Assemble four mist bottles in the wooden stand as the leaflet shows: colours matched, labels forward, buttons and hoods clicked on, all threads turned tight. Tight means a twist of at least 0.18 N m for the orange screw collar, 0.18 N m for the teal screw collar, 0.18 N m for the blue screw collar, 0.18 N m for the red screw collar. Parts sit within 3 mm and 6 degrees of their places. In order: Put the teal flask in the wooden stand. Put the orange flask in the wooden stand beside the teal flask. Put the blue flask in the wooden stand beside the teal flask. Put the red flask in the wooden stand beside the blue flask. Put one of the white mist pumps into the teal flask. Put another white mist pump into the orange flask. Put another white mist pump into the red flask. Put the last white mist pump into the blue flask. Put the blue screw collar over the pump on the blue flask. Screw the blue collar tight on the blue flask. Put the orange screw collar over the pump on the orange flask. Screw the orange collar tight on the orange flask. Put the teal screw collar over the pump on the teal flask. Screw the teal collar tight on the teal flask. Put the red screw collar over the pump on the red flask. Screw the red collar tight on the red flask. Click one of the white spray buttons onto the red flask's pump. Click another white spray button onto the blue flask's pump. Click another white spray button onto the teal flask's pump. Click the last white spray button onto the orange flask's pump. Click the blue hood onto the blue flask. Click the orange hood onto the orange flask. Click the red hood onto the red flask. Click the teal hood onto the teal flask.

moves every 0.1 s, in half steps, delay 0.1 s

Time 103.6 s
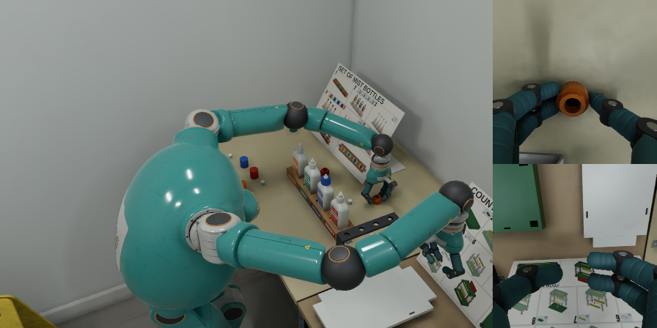C539 R594759459500600500462500593022t500480629i512519631m488519630e529716425 L583820584500600500410500457029t500523645i512477647m488477646e516746612

L500496500t500498500i500505500m500505500
L500484500500498500500t500498499i500502499m500501499
L494468502500492500500t500494497i500504498m500504498
L479458512500468500500t500489496i500507497m500506498
L462454523500444500500t500488496i500508497m500507498e476462559
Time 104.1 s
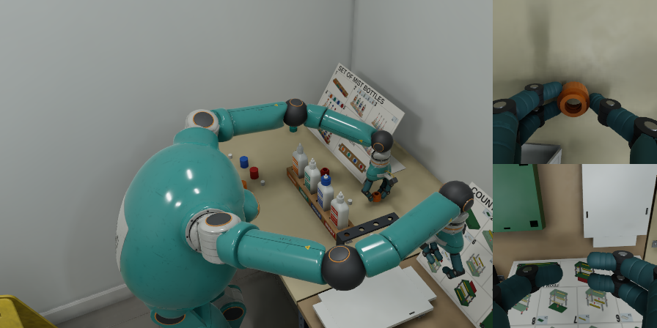C539 R594759459500600500462500593022t500480629i512519631m488519630e529716425 L582815584500600500412500452025t500521645i512479647m488479646e516744614

L446452532500426500500t500490497
L436448535498418501500m500508498
L433446537498414501500
L433448537499414503500i500508498
L433448537499414503500
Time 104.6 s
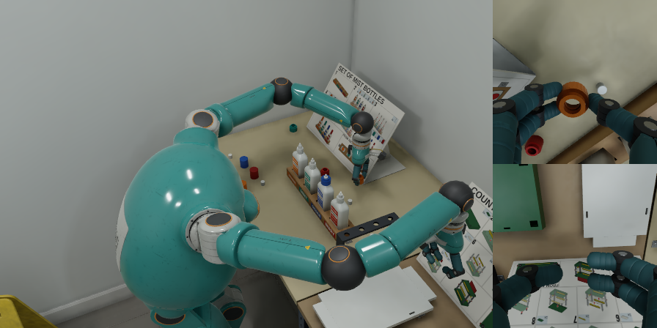C539 R594759459500600500462500593022t500480629i512519631m488519630e529716425 L567801594501600500465500406024t500520645i512479646m488479646e506734632

L432448539501414502500
L432448539501414502500
L433448537498414501500
L433448537498414501500e433460543
L432448539499414503500e435462536
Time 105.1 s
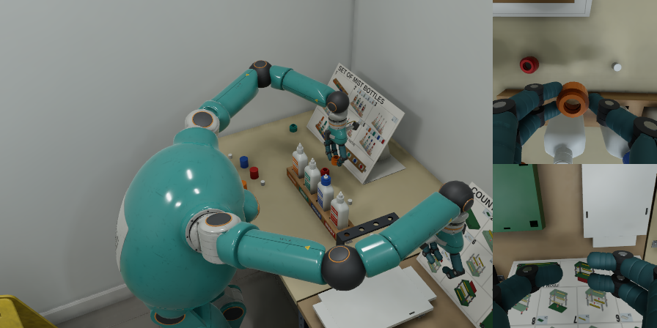C539 R594759459500600500462500593022t500480629i512519631m488519630e529716425 L548787604501600500543500410024t500520645i512479646m488479646e490725647

L433450539499414503500e431464533
L433452537501414502500
L435454536501414502500
L436454535500414500500
L442464533498418501500
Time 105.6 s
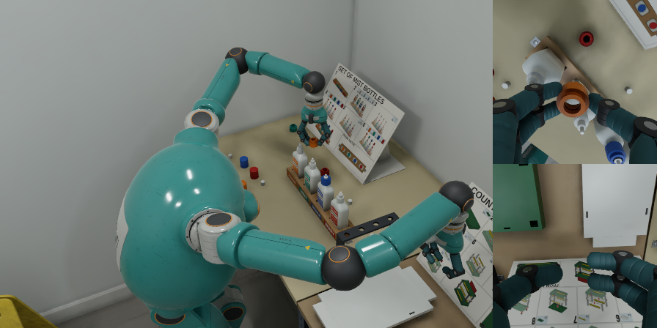C539 R594759459500600500462500593022t500480629i512519631m488519630e529716425 L529773615501600500597499476024t500520645i512479646m488479646e466714657

L451474528499426503500
L467488519499444503500
L481498512501464502500
L493502505501482502500
L498502501
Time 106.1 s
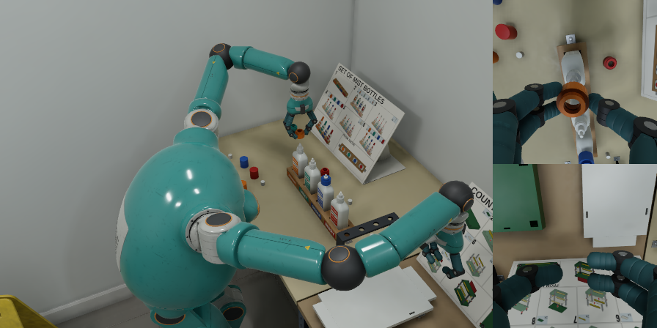C539 R594759459500600500462500593022t500480629i512519631m488519630e529716425 L520769620500600500598500521024t500520645i512479646m488479646e457712659

hold
hold
L500514500
L502530499
L502544499
L500548500
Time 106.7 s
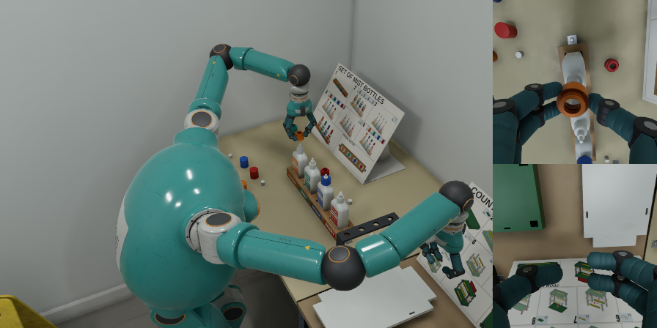C539 R594759459500600500462500593022t500480629i512519631m488519630e529716425 L521774620499600500598501521024t500520645i512479646m488479646e458714660

L498540501
L500528500
L500516500
L500510500499494498500
L501506502499460498500e497494499
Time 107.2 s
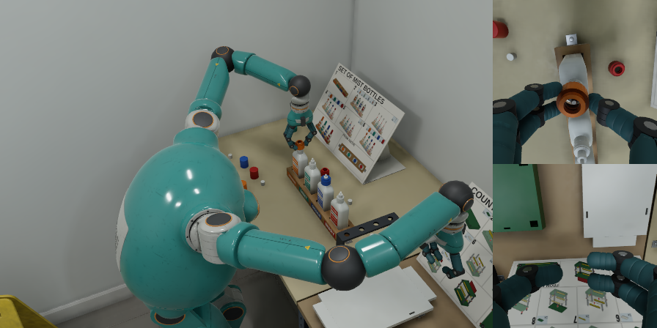C539 R594759459500600500462500593022t500480629i512519631m488519630e529716425 L520782620499600500598501521024t500520645i512479646m488479646e458715660

L499506503500426500500
L500504500500410500500
L498504501500408500500
L498500501500406500500
L498502501500406500500
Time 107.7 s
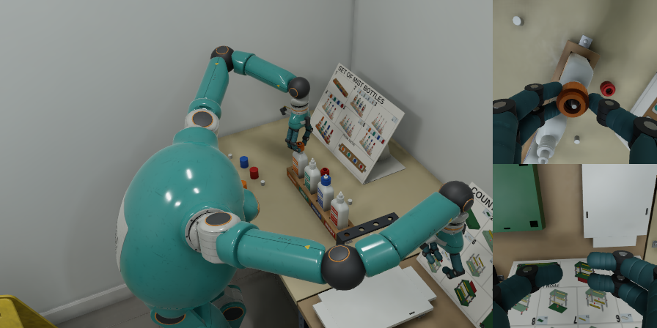C539 R594760459500600500462500593022t500480629i512519631m488519630e529716426 L520783620500600500560500580024t500520645i512479646m488479646e458715660

L500504500500406500500
L500504500500410500500e499492498
L500506500500426500500
L498506501500448500500
L497506499498472501500
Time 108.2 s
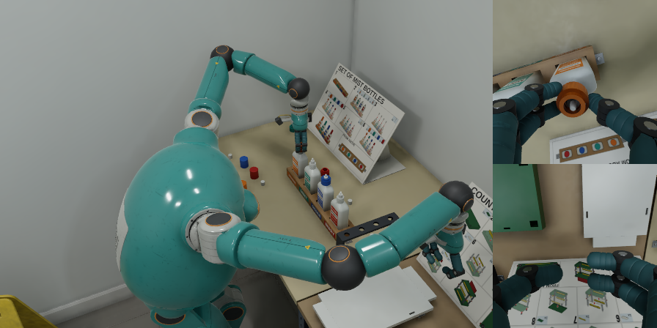C539 R594760459500600500462500593022t500480629i512519631m488519630e529716425 L520784620500600500491500600024t500520645i512479646m488479646e458714660

hold
L500502500500498500500
hold
hold
L500502500500522500500
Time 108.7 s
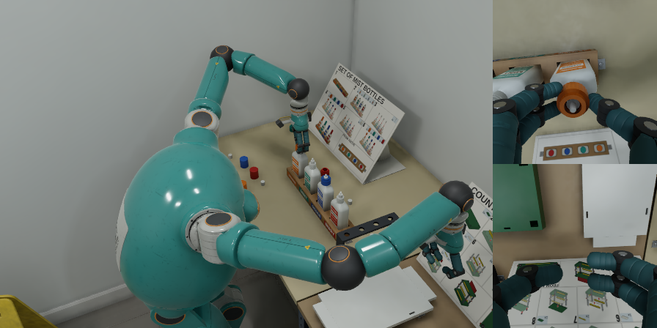C539 R594759459500600500462500593022t500480629i512519631m488519630e529716425 L520785620500600500478500598024t500521645i512480646m488480646e457714660

L501502502500546500500
L501502502502576499500
L502502499502604499500
L502502499501618502500
L502502499501620502500
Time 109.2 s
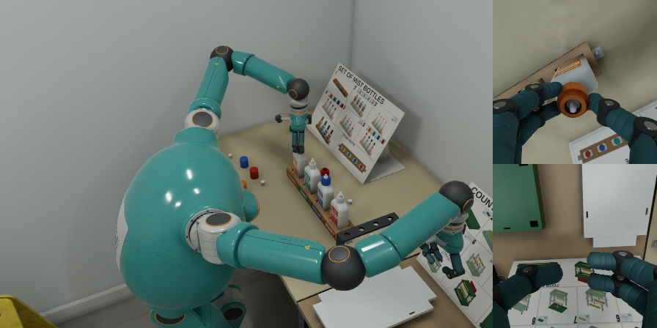C539 R594759459500600500462500593022t500480629i512519631m488519630e529716425 L520785620500600500542500591024t500521645i512480646m488480646e458715660

L502502499502620499500e502498499
L502502499502618499500
L501502497500618500500
L501502497500620500500
L499502498500620500500
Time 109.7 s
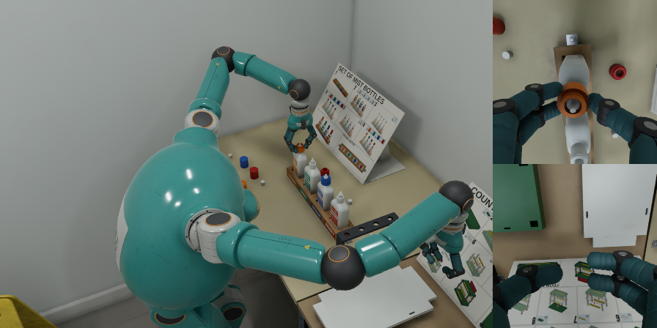C539 R594759459500600500462500593022t500480629i512519631m488519630e529716425 L520785620499600500599501514024t500521645i512480646m488480646e459716660

L499502498500620500500
L499502498499620498500e497496499
L499502498499620498500
L499502498500618500500
L497502499500620500500
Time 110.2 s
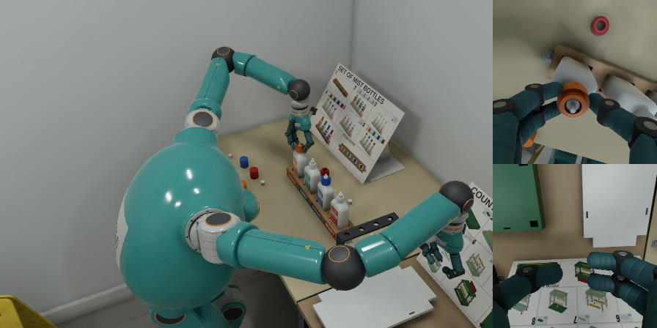C539 R594760459500600500462500593022t500480629i512519631m488519630e529716425 L520785619500600500557500418024t500521645i512480646m488480646e458716660

L497502499500620500500
L497502499500620500500
L497502499500620500500e497494499
L498502501500620500500
L498502501500620500500
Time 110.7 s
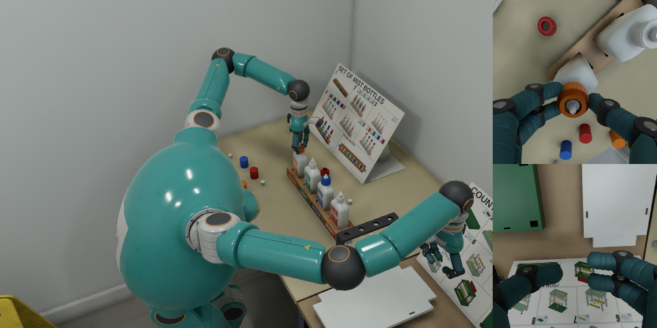C539 R594759459500600500462500593022t500480629i512519631m488519630e529716425 L520785619500600501442501419024t500521645i512480646m488480646e458716660

L498502501498610501500
L498502501498570501500
hold
hold
Lt500489496i500509497m500508497
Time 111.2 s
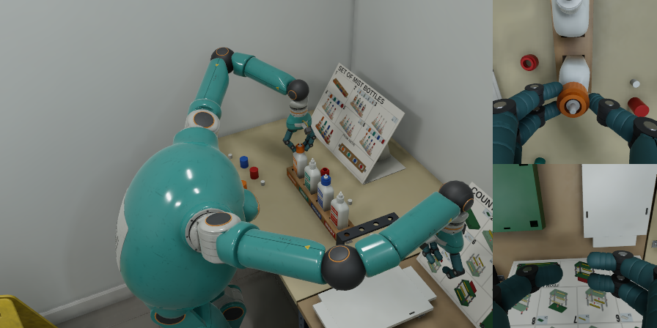C539 R594759459500600500462500593022t500480629i512519631m488519630e529716425 L520785619500600500405500470024t500521645i512480646m488480646e458717660

Lt500492497i500507498m500506498
Lt500497499i500502499m500502499
L500502500501494502500t500501500i500499500m500499500
L500502500500480500500t500502500i500498500m500498500
L500502500500460500500t500504500i500497500m500497500
L502500499500428500500i500497500
L504498499500398500500m500498500
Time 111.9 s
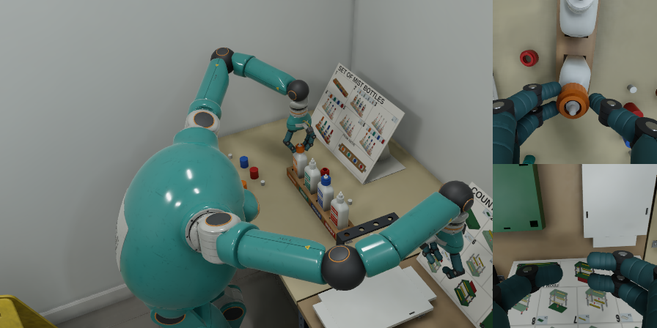C539 R594759459500600500462500593022t500480629i512519631m488519630e529716425 L519786619500600500413500450030t500524645i512477646m488477646e458717660

L502498499500382500500e503492497
L502500499500380500500t500501500
L502500499500380500500
L503500501500380500500
L503500501500380500500
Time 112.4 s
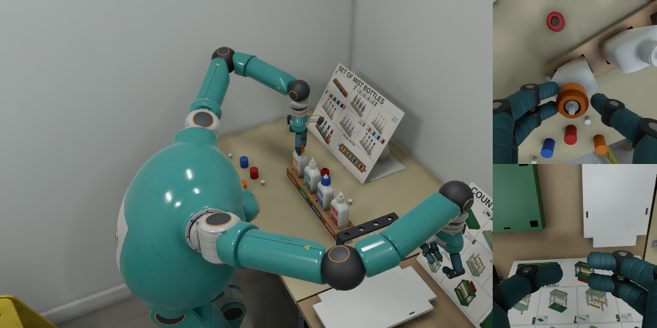C539 R594759459500600500462500593022t500480629i512519631m488519630e529716425 L520785619500600500504500400033t500526645i512475646m488475646e459716660

L501500502500380500500
L501500502500382500500
L501500502500382500500e497492499
L501500502500380500500
L501498502500380500500
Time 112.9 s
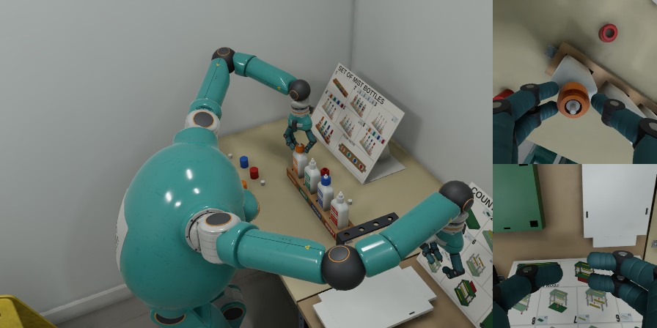C539 R594760459500600500462500593022t500480629i512519631m488519630e529716425 L520785620500600500591500459033t500526645i512475646m488475646e459716660

L499498503500380500500
L499500503500380500500
L498500501500380500500
L498500501500380500500
L498500501500380500500e497492499
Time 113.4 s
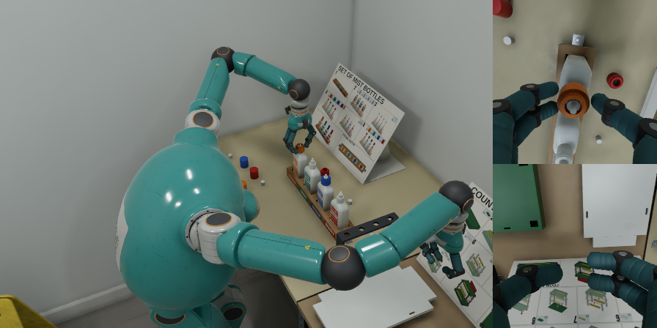C539 R594759459500600500462500593022t500480629i512519631m488519630e529716425 L520785620500600500584500555033t500526645i512475646m488475646e458716660

L498500501500380500500
L498498501500380500500
L497502499500390500500
L497500499500430500500
L500500500
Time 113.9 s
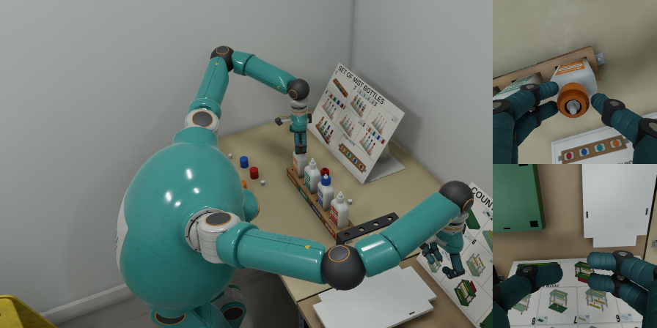C539 R594760459500600500462500593022t500480629i512519631m488519630e529716426 L520785620500600500490500599033t500526645i512475646m488475646e458715660

hold
hold
Lt500497500i500504500m500503500
Lt500496500
L500500500500502500500t500496500i500504500m500504500
L500500500500504500500t500496500i500504500m500504500
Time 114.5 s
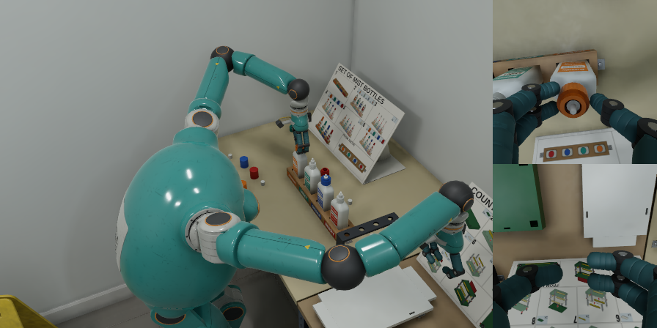C539 R594759459500600500462500593022t500480629i512519631m488519630e529716426 L520785620500600500479500598029t500524645i512478646m488477646e458715660

L500500500500508500500t500501500i500504500m500499500
L500500500500516500500t500498500i500502500m500501500
L500500500500536500500t500491497i500506498m500506498
L500500500500560500500t500485495i500509497m500510497
L502500499500586500500t500489496i500507497m500508498
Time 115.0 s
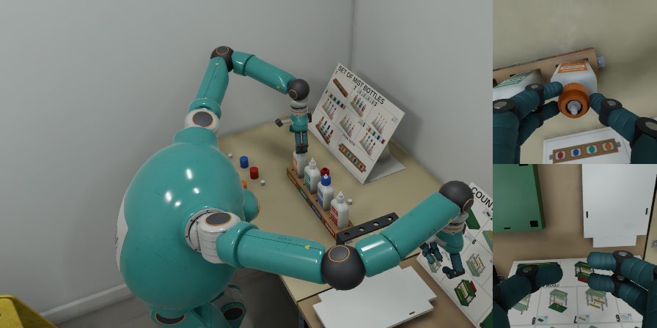C539 R594759459500600500462500593022t500480629i512519631m488519630e529716425 L520785620500600500494500600026t500522645i512480647m488478646e458715660

L503500501500606500500t500489497i500508498m500509498e501494497
L503500501500614500500
L502500499500614500500t500488496i500509497m500510497
L501500497500614500500t500486495i500511497m500512497
L501502497500616500500t500485494i500512496m500513496
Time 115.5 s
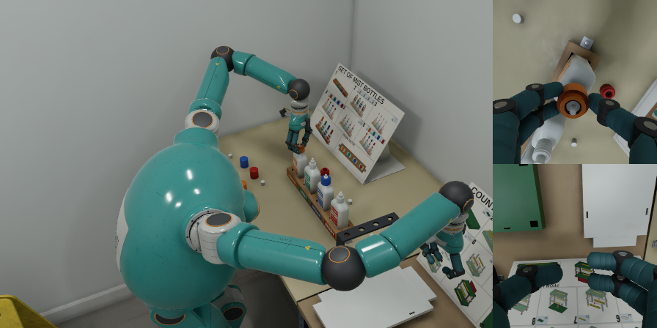C539 R594759459500600500462500593022t500480629i512519631m488519630e529716425 L520785620500600500583500555024t500521645i512480646m488478646e458715660

L501502497500616500500
L499502498500616500500m500512496
L499502498500616500500e498498501
L499502498500616500500
L499500498500616500500
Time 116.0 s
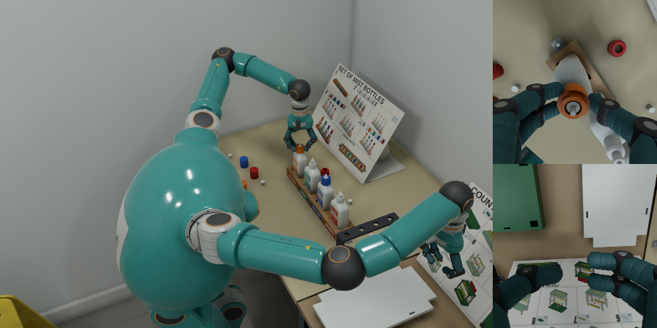C539 R594759459500600500462500593022t500480629i512519631m488519630e529716425 L520785620500600500593500462024t500521645i512481646m488479646e459716660

L499502498500616500500
L497502497500614500500
L497502497500614500500e499494498
L497502499500616500500
L497502499500616500500
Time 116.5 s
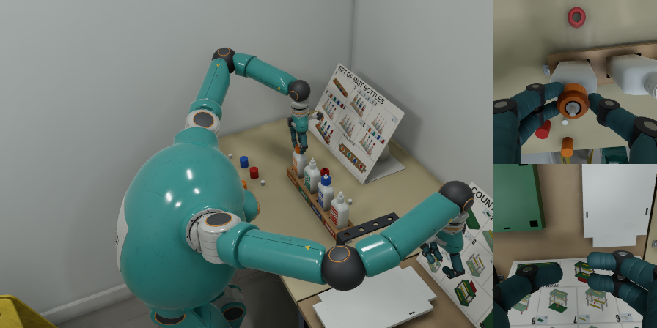C539 R594760459500600500462500593022t500480629i512519631m488519630e529716425 L520786619499600500500500400024t500520645i512481646m488479646e459716660

L498502501500616500500
L496502501500616500500
L496502501500616500500
L498502501500606500500
L499502503500566500500
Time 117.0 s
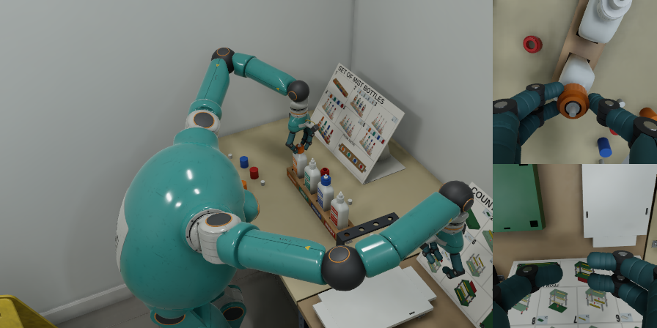C539 R594759459500600500462500593022t500480629i512519631m488519630e529716425 L520786619500600501418500443024t500520645i512481646m488479646e458717660

L499502503500526500500
L500500500
hold
L500502500498498501500t500489496i500509497m500510497
Lt500496499i500503499m500503499
